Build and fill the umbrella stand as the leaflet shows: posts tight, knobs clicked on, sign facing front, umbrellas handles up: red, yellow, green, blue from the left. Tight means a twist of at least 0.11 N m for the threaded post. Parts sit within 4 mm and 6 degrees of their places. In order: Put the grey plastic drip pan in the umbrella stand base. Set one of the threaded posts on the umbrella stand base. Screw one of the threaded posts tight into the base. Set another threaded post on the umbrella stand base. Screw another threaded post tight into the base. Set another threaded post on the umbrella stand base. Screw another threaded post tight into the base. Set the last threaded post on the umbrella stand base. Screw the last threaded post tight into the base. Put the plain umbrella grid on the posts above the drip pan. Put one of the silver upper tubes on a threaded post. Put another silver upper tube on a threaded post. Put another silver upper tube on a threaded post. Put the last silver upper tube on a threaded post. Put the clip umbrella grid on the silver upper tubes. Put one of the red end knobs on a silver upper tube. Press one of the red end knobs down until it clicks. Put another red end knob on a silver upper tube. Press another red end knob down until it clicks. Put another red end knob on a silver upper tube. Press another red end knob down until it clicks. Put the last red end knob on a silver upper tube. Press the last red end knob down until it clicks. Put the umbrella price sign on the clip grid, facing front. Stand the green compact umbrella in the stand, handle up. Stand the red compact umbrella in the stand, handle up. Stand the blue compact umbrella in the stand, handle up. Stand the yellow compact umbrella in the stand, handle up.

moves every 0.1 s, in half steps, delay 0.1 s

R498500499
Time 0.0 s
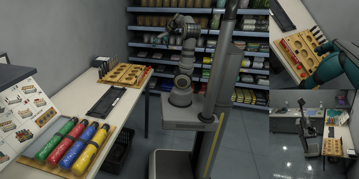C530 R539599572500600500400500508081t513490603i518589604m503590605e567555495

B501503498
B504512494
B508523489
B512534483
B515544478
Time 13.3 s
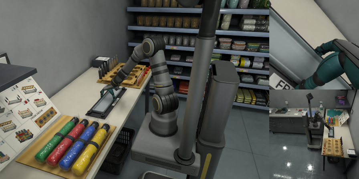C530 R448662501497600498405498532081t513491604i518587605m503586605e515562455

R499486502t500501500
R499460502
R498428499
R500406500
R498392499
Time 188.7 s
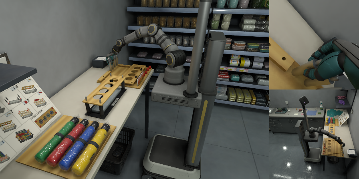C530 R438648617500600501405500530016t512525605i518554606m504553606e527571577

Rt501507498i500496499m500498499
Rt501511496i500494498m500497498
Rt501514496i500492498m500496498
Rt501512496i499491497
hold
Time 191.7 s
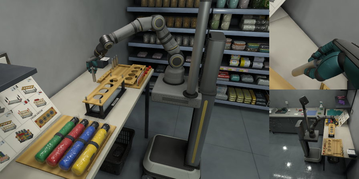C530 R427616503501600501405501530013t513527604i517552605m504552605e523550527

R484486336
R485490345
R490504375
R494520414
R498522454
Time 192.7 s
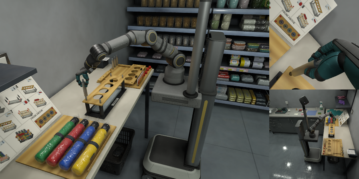C530 R423617465501600501405501530013t513527604i517552605m504552605e511565508

hold
hold
R501498504
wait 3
R498500506498500499500
R496504507496500501500
R496508507
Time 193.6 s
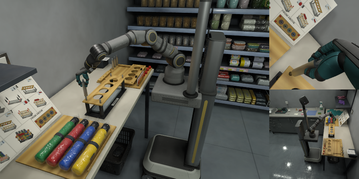C530 R423617466501600500405501530013t513527604i517552605m504552605e511565508

R498512506
R499516504
R501520502e494504507
R501524502
R501526502
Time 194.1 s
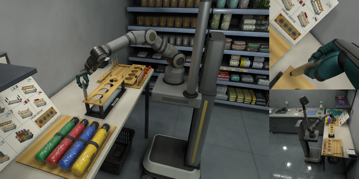C530 R423620466500600499405501530013t513527604i517552605m504552605e511565509

R499522502
R500516500
R499508502
R501504502
hold
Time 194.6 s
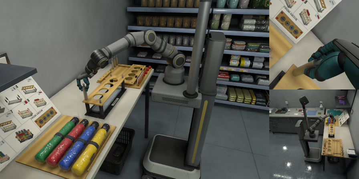C530 R423624466500600499405501530013t513527604i517552605m504552605e510566510

hold
hold
Rt500506499i500496499m500498499
Rt499500500i500499500m500499500
Rt500499500i500501500m500501500
Rt500499500i500502500m500502500
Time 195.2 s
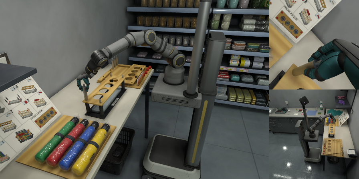C530 R423624466500600499405501530015t512525605i518553605m503552606e510566510

Rt500499500i500503500m500503500
Rt500498500i500503500m500503500
Rt500492500i500508500m500508500
Rt501491500i500508500m500509500
hold
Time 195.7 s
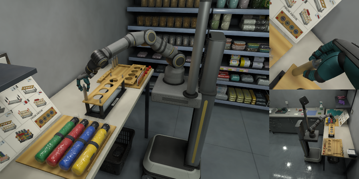C530 R423624466500600499405501530026t512520605i518559605m503559606e510566510

hold
hold
hold
R499482502
R499452504
R503430526
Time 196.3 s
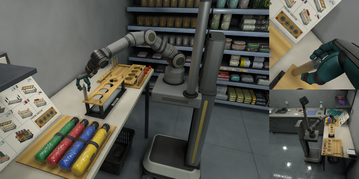C530 R423623466500600499405501530036t513515605i518563605m503564606e510566510

R508426564500502500500
R513440607
R516464641
R519482662500502500500
R521494671501504498500
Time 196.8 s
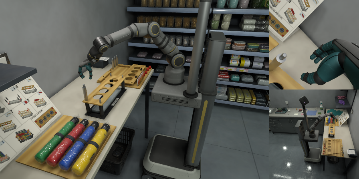C530 R425611483500600499405500531036t513515605i518563605m503564606e516557518

R522498674
R522500674501504498500
R522498674
R520498673
R520498675502504501500
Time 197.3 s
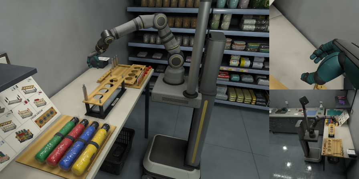C530 R429611518500600499406501533036t513515605i518563605m503564606e528547531

R520500675
R520502675502504501500
R522506674
R520510673
R520518673500504500500e501512560
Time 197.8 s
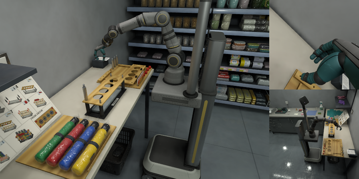C530 R433612553500600499406500535036t513515605i518563605m503564606e534545539

R521526671e497518567
R521530671502504501500e493524573
R521534669
R521536669
R521538669500504500500
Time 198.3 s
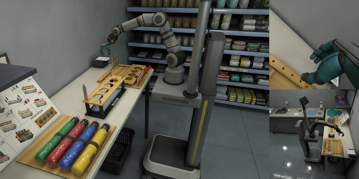C530 R437617587500600500407500537036t513515605i518563605m503564606e533549552

R521538669
R520544665
R519552654502502501500
R517562624502502501500
R511570584
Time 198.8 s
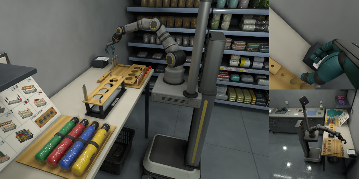C530 R441626620500600499407501538036t513515605i518563605m503564606e530561570

R507560545502502501500
R503538519
hold
R499506502
hold
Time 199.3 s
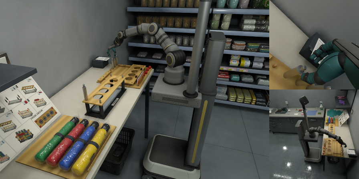C530 R442635628500600500408500539036t513515605i518563605m503564606e528569576

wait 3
R501498498
hold
hold
R499500498
hold
